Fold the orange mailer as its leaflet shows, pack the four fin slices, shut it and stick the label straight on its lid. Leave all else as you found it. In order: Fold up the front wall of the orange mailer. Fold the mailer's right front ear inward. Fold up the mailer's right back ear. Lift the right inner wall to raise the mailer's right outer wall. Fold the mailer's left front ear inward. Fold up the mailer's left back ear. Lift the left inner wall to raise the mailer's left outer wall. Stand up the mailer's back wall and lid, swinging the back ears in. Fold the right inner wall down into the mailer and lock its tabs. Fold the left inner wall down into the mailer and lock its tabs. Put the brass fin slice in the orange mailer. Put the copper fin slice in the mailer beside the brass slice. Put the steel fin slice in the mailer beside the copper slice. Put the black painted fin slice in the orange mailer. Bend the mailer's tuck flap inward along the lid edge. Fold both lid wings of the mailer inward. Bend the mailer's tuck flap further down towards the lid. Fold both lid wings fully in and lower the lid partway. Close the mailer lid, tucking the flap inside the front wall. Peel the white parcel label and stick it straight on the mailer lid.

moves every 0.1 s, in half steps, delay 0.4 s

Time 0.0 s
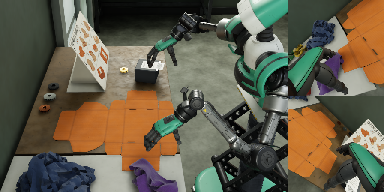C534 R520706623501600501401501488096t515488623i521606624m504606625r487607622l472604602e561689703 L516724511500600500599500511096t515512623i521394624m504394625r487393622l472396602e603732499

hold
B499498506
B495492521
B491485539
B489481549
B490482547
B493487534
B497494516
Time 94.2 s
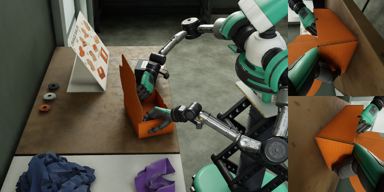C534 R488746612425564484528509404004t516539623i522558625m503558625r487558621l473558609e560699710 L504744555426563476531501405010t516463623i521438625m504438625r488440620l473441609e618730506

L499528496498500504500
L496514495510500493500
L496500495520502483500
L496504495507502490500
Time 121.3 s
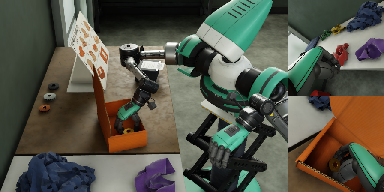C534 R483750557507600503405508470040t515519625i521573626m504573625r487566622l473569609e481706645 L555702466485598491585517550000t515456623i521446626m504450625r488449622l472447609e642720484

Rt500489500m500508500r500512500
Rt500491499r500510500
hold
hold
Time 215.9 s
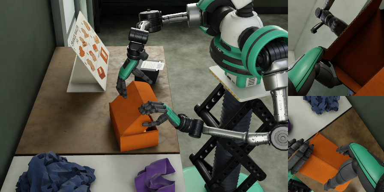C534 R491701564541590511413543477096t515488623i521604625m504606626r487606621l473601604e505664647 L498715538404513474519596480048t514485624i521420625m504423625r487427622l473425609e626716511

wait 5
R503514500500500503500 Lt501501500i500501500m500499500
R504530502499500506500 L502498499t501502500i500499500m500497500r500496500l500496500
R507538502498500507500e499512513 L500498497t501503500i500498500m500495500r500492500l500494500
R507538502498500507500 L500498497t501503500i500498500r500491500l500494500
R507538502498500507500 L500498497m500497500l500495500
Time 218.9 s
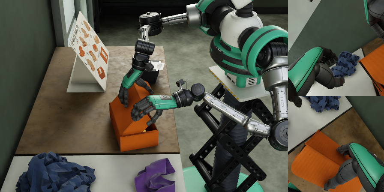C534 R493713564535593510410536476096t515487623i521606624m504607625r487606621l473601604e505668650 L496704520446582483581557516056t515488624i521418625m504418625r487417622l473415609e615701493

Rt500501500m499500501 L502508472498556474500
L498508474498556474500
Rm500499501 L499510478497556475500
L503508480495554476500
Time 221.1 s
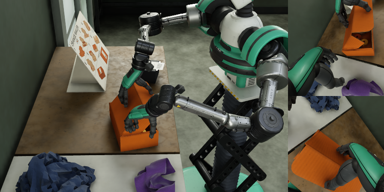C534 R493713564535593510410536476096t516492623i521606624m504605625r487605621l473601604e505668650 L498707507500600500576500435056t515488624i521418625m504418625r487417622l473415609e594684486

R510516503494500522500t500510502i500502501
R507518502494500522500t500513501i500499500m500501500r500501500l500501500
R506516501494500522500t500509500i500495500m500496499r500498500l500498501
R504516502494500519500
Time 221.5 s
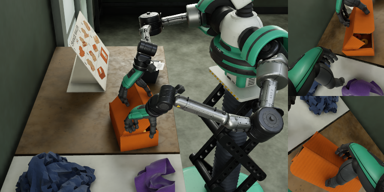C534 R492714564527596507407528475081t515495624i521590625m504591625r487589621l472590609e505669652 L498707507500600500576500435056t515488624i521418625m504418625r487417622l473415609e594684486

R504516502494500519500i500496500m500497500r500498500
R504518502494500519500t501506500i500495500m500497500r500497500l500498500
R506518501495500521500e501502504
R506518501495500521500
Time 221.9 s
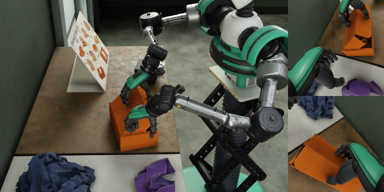C534 R493717564511599503404511474073t515503625i521591625m504592625r487589621l473590609e506670655 L498707507500600500576500435056t515488624i521418625m504418625r487417622l473415609e594684486

R506518501494500519500t500507500i500494500m500496500r500498500l500498500
R504518502495500516500 L500500500
R501514502496500515500
R501510502497500510500
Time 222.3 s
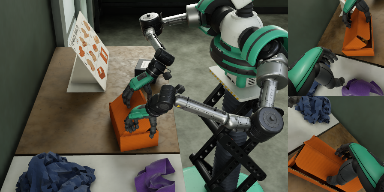C534 R494720564496600499404496474070t515505624i521589625m504589625r487586621l473587609e506672656 L498707507500600500576500435056t515488624i521418625m504418625r487417622l473415609e594684486

hold
Rr500499500
hold
R500506500
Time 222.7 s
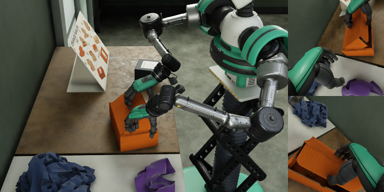C534 R494722564483598495405483474066t515506624i521586625m504587625r487584621l473585609e506673656 L498707507500600500576500435056t515488624i521418625m504418625r487417622l473415609e594684486

R501512502499500506500
R507518502497500512500
R507520502496500515500
R508522501496500515500
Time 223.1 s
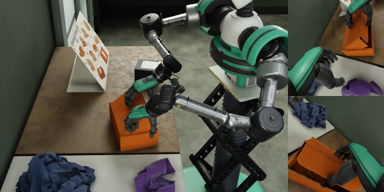C534 R494723564481598495405481474065t515507624i521586625m504587625r487584621l473585609e506673656 L498707507500600500576500435056t515488624i521418625m504418625r487417622l473415609e594684486

R508522501495500514500t500507500i500494500m500497500r500498500l500499500
R510520503497500510500m500496500l500498500
R505514504499500506500
Rr500498500
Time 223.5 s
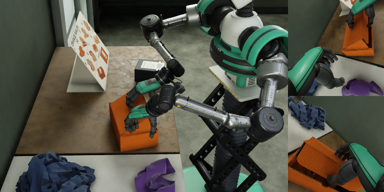C534 R495725565473596493408472474065t515507624i521586625m504587625r487584621l473585609e507675656 L498707507500600500576500435056t515488624i521418625m504418625r487417622l473415609e594684486

R500504500m500498500
Ri500498500
R499504498500500497500t501504500
R497504500502500489500t500501500i500499500m500499500e497492500
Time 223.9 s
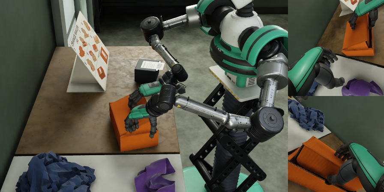C534 R496728565466594491410465475062t515508624i521584625m504585625r487582621l473583609e507677656 L498707507500600500576500435056t515488624i521418625m504418625r487417622l473415609e594684486

R496506501506500481500t500499500i500501500m500501500r500501500
R493506500508502477500t500499500m500501500r500502500l500502500
R494508499508500477500t500499500i500502500m500501500r500503500l500503500
R496508501506500478500i500502500m500501500r500503500l501501500
R496510501505500479500t500499500i500506500m500504500r500507500l500506499
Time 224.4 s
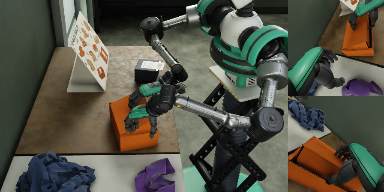C534 R496728565469595491409468475062t515508624i521584625m504585625r487581621l473583609e507677656 L498707507500600500576500435056t515488624i521418625m504418625r487417622l473415609e594684486

R497510500504500482500t500499500i500507500m500504500r500509500l500508498
R500510500505500484500
R503508500505500484500t501500501i499503500m500499501
R503510500504500485500i499501500
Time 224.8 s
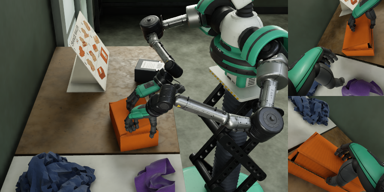C534 R496729565484599496405483474072t515502624i521587625m504590625r487584621l473586609e507676656 L498707507500600500576500435056t515488624i521418625m504418625r487417622l473415609e594684486

R502510499504500485500i500499500m500496501
R500510500504500485500m500499501l500501500
R500512500504500485500t500509501i500495501m500497501r500497500l500498501
R498510501503500488500t500518500i500491501m500495500r500500501l500501500
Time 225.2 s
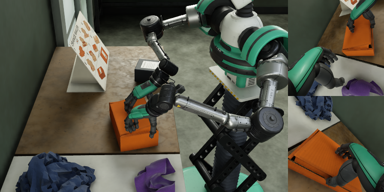C534 R496730565495600499404495474081t515500624i521595625m504597624r487593621l473593608e507676656 L498707507500600500576500435056t515488624i521418625m504418625r487417622l473415609e594684486

R500506500502500489500t501524499i500487501m500493500r500501500e499494498
R500506500503500490500t500517498i500490500m500494500l500501500
Rt499484499i500508499m500502500
Ri500514499
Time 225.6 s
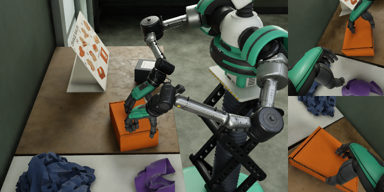C534 R496731565504600501404504474077t516502625i521593625m504595625r487592621l473594608e507676656 L498707507500600500576500435056t515488624i521418625m504418625r487417622l473415609e594684486

Ri500515499m500505501
Ri500508499m500503501
R501504502t500504500i500498500m500498501r500497500l500493502
R501480502t500511500i500488501m500491501r500491500l500488502
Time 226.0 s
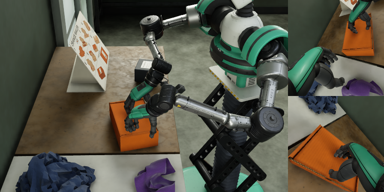C534 R496732565509600502404509474051t516520624i521582626m504589625r487593621l473594608e507675656 L498707507500600500576500435056t515488624i521418625m504418625r487417622l473415609e594684486

R500448503t500513500i500485500m500488500r500487500l500485501
R491418519497500510500t500511500i500487500m500488500r500488500l500489500
R482410543492500523500t500510500i500488500m500488500r500488500l500491500
R468434578487500539500t500509500i500488500m500489500r500489500l500496500e503470592
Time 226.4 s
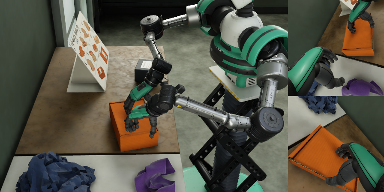C534 R496731565509600503404509474077t515502624i521597625m504591625r487592621l473592608e507675656 L498707507500600500576500435056t515488624i521418625m504418625r487417622l473415609e594684486

R457466603485500553500t500507500i500494500m500495500r500495500l500497500e517480621
R451488615484498559500t500502500i500495500m500497500r500497500e535494636
R451494615482498560500t500499500i500499500l500499500e552502635
R451498615482500560500t501506498i500496499m500497499e567506629
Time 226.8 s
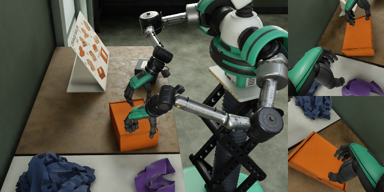C534 R494717569501600500404501474046t515517624i521579625m504577625r487577621l473575609e506670661 L498707507500600500576500435056t515488624i521418625m504418625r487417622l473415609e594684486

R449498614482500560500t500502500i500499500m500499500r500499500e579504618
R451500613482500560500t500505500i500498500m500499500e582502601
R455502607484498559500t501511498i500494499m500497499e573496580
R463504589488498548500t500499500i500500501m500501500
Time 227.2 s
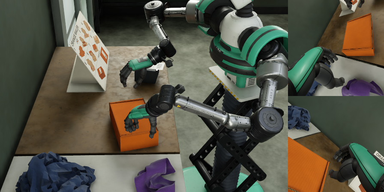C534 R483712592462592489412460475033t515522624i521571625m504570625r487571621l472572609e513668688 L498707507500600500576500435056t515488624i521418625m504418625r487417622l473415609e594684486

R472504563490498534500i500502501
R482504533494500519500m500502501
hold
hold
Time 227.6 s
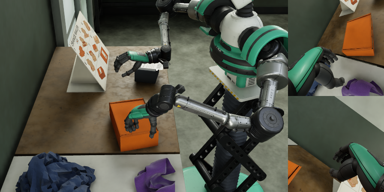C534 R472710615427565479437424482024t515529624i521567625m504568625r487570621l472572609e529668709 L498707507500600500576500435056t515488624i521418625m504418625r487417622l473415609e594684486

hold
R501500502 B499500499
B494502492
B485507478
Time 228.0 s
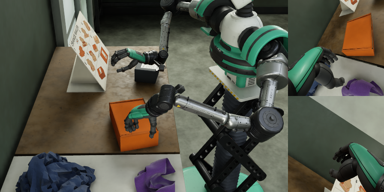C534 R468710623418551476451414486029t515525624i521569626m504569625r487570621l472572609e534668713 L498707507500600500576500435056t515488624i521418625m504418625r487417622l473415609e594684486

B474513462
B464518449
B457521439
B452524431
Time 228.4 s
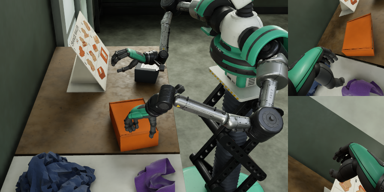C534 R468710624417551477451414486030t515525624i521569626m504569626r487570621l472572609e536668713 L498707508500600500576500435056t515488624i521418625m504418625r487417622l473415609e594684486

B450525427
B451525427
B454524431
B459521439
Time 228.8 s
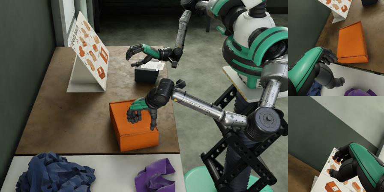C534 R488710641415551488449414493030t515525624i521569626m504569626r487570621l472572609e567668719 L501707521500600500566500425056t515488624i521418625m504418625r487417622l473415609e593684486

B466517450
B475512464
B486507479
hold
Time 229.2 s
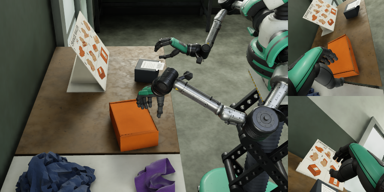C534 R522710660414551506449414504030t515525624i521569626m504569626r487570621l472572609e614668720 L509707541500600500549500413056t515488624i521418625m504418625r487417622l473415609e591684486

hold
hold
hold
hold
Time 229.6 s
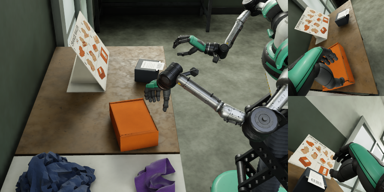C534 R541709666415551516450414509030t515525624i521569626m504569626r487570621l472572609e640668716 L515707549500600500538500408056t515488624i521418625m504418625r487417622l473415609e590684486

hold
hold
hold
R498528504
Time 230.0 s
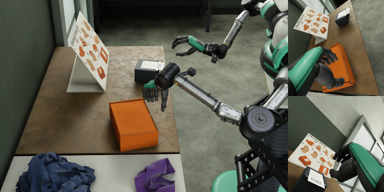C534 R540710667416552516449414510030t515525624i521569626m504569626r487570621l472572609e640668716 L513707550500600500538500408056t515488624i521418625m504418625r487417622l473415609e590684487

R498556507500502500500
R488584507
R476596505
R474584504
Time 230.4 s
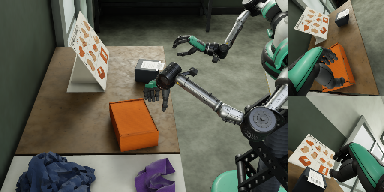C534 R540710666416551516450414510030t515525624i521569626m504569626r487570621l472572609e640668716 L514707550500600500538500408056t515488624i521418625m504418625r487417622l473415609e590684487

R479562505e466524480
R490532503
hold
hold
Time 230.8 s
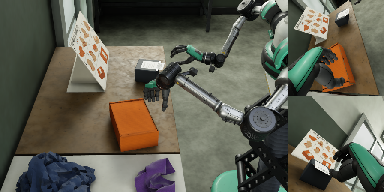C534 R538726668416551517450414510030t515525624i521569626m504569626r487570621l472572609e633675713 L514707550500600500538500408056t515488624i521418625m504418625r487417622l473415609e590684487

hold
hold
hold
R485500503
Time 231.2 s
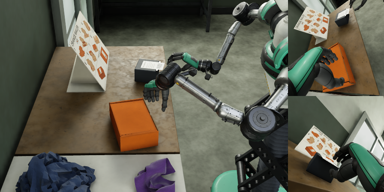C534 R535734669416551517450414510030t515525624i521569626m504569626r487570621l472572609e628678710 L514707550500600500538500408056t515488624i521418625m504418625r487417622l473415609e590684487

R470502507
R463502507
R465502506
R465500506
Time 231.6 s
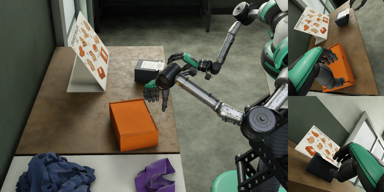C534 R535734669416551517450414510030t515525624i521569626m504569626r487570621l472572609e628678710 L514707550500600500538500408056t515488624i521418625m504418625r487417622l473415609e590684487

R469500505
R482500503
hold
hold
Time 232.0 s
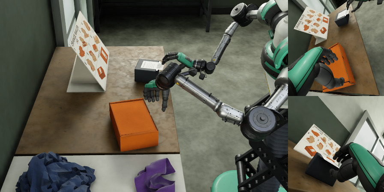C534 R527735670416551517450414510030t515525624i521569626m504569626r487570621l472572609e625679709 L514707550500600500538500408056t515488624i521418625m504418625r487417622l473415609e590684487

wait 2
Rt500502501i500496500m500497500r500498500l500497500
Rt500504501i500494500m500494500r500495500l500495500
Rt500505500i500493500l500495500
Rt500506500i500493500m500494500r500495500l500495500
Rt500505500i500493500m500494500r500495500l500495500
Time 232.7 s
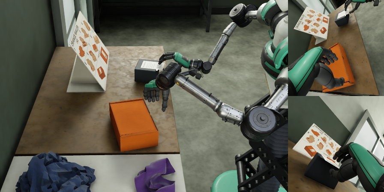C534 R524735671416551517450414510030t515525624i521569626m504569626r487570621l472572609e623680708 L514707550500600500538500408056t515488624i521418625m504418625r487417622l473415609e590684487

Rt500505500i500493500m500494500r500495500l500494500
Rt500505500i500493500m500494500r500495500l500494500
Rt500505500i500493500m500494500r500495500l500494500
Rt500505500m500494500r500495500l500494500
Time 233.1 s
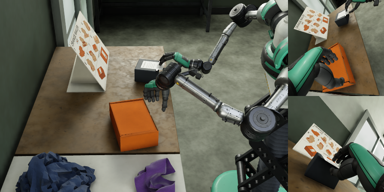C534 R524735671416551517450414510018t515530625i521562626m504563626r487564621l472567609e623680708 L514707550500600500538500408056t515488624i521418625m504418625r487417622l473415609e590684487

Rt500506500m500495500r500495500l500494500
Rt500506498i500495498m500499499r500492500l501492500
Rt501514494i499491496m500498497r500492500
Rt502522490i499488495m501496496
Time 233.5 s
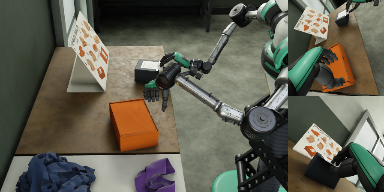C534 R524735671416551517450414510004t515536625i521554626m504555626r487558621l472559610e623680708 L514707550500600500538500408056t515488624i521418625m504418625r487417622l473415609e590684487

Rt502522490r501497499
R500502500m500497499r501496498
Rt502521491
R500500500m500498500
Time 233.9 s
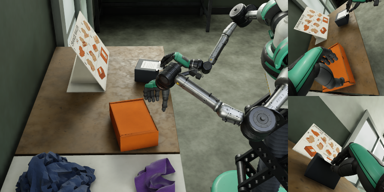C534 R524735671416551517450414510000t515537625i521550626m504552625r487550622l472550610e623680708 L514707550500600500538500408056t515488624i521418625m504418625r487417622l473415609e590684487

R502484499
R504464499
R509452499
R510444497e517470517
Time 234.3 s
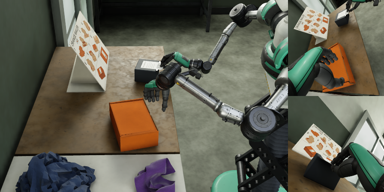C534 R524735671416551517450414510000t515538624i522549625m504551624r487549622l473549610e623680708 L514707550500600500538500408056t515488624i521418625m504418625r487417622l473415609e590684487

R512438496e517468517
R515434497t504519492m500495497
R518428497
R522420496
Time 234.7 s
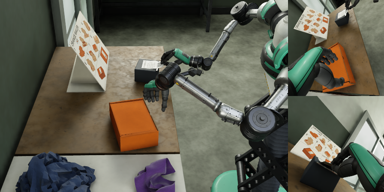C534 R524729671416551517450414510000t515539623i522548625m504552625r488546621l473549610e626677710 L514707550500600500538500408056t515488624i521418625m504418625r487417622l473415609e590684487

R522428496500500500500
R518442497
R509468499
R504488499
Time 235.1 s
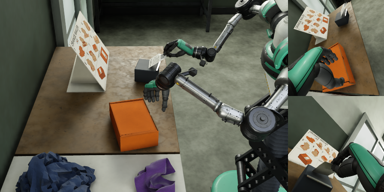C534 R527715670416552517449414510000t514539623i522548625m504552625r488545620l473549610e631670713 L514707550500600500538500408056t515488624i521418625m504418625r487417622l473415609e590684487

R500500500
hold
R499500496 Lt500496500i500503500m500503500r500503500l500503500
R494500475500496500500 L496500505500502500500t500494500i500505500m500505500r500505500l500505500
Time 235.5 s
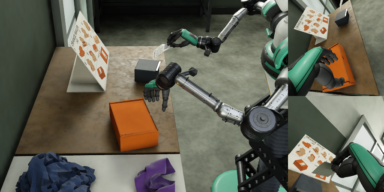C534 R531703669416552517449414510000t514539623i522548625m504552625r488545620l473549610e638666716 L514707550500600500538500408056t515488624i521418625m504418625r487417622l473415609e590684487

R487502448500492500500 L491500511500504500500i500505500m500505500r500505500
R479504424500488500500e443514480 L486502518500506500500t500496500i500505500m500505500r500505500l500505500
R475504409500486500500e434516474 L484504522500506500500t500496500i500505500m500505500r500505500l500505500
R474502403500486500500t505520492e430516469 L481504524500506500500i500505500m500505500r500506500l500505500
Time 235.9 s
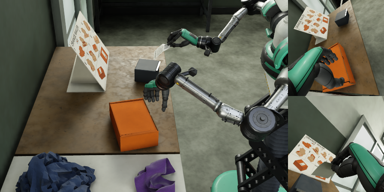C534 R531703669416552517449414510000t514539623i522548625m504552625r488545620l473549610e637666716 L514707550500600500538500408055t515488624i521418625m504418625r487418622l473416609e590684487

R475504402500486500500 L481504529500508500500t500497500i500505500m500505500r500506500l500505500
R476502403500486500500 L476504532500510500500t500497500i500505500m500505500r500506500l500505500
R476502403500484500500 L473504534500510500500t500496500i500505500m500505500r500506500l500505500
R476502403500484500500e439512453 L474504536500510500500t500496500i500505500m500505500r500506500l500505500
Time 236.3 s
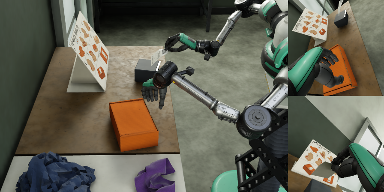C534 R527703654415551511449414506000t514539623i522548625m504552625r488545620l473549610e627669712 L511707553500600500535500406042t515482624i521425625m504425625r487425622l473423609e587684490

R475504404500486500500 L476504535500510500500t500496500i500505500m500505500r500506500l500505500
R475502404500486500500 L478504531500510500500t499496500i500505500m500505500r500506500l500505500
R476504403500484500500e450514445 L480504527500510500500t499496500i500506500m500505500r500506500l500505500
R476502403500484500500e452510441 L482502523500508503500t500496500i500506500m500505500r500506500l500505500
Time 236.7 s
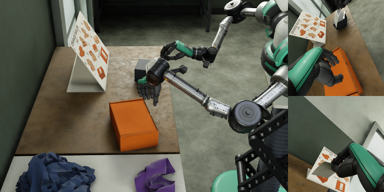C534 R521704634414551502449414500000t515539623i522548625m504552625r488545620l473549610e613674704 L507709560501600500529500404032t515478624i521431625m504431625r487432622l473429609e581684498

R476502406500486500500e456510440 L485502521500506503500t500495500i500506500m500505500r500506499l500505500
R481502420500488500500e465508446 L489500515500504500500t500495500i500506500m500505500r500506499l500505500
R485502439500490500500e475506459 L491502511t500495500i500506500m500505500r500505500l500505500
R494498468 L495500506t500495500i500506500m500505500l500505500
